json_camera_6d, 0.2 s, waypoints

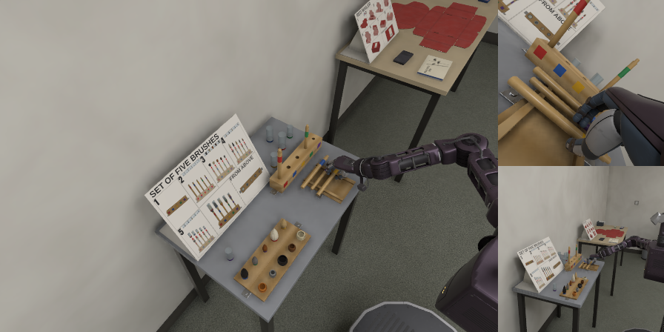R 319 32 1281, -21 44 87, -76 -63 14, 23, tips 12 22 105, 20 56 105, 6 57 106, -8 34 55, -18 33 50. Base. Camera 1058, -7 -63 -77
{"arm": {"position": [0.319, 0.032, 1.281], "rotation": [-0.612, 0.637, -0.470, -0.762, -0.633, 0.135], "gripper": 0.023, "thumb": [0.012, 0.022, 0.105], "index": [0.020, 0.056, 0.105], "middle": [0.006, 0.057, 0.106], "ring": [-0.008, 0.034, 0.055], "little": [-0.018, 0.033, 0.050]}, "base": [0.000, 0.000, 0.000]}

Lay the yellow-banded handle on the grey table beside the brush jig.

{"arm": {"position": [0.319, 0.032, 1.281], "rotation": [-0.612, 0.637, -0.470, -0.763, -0.633, 0.135], "gripper": 0.013, "thumb": [0.013, 0.027, 0.105], "index": [0.020, 0.052, 0.106], "middle": [0.006, 0.051, 0.106], "ring": [-0.008, 0.034, 0.055], "little": [-0.018, 0.033, 0.050]}, "base": [0.000, 0.000, 0.000]}
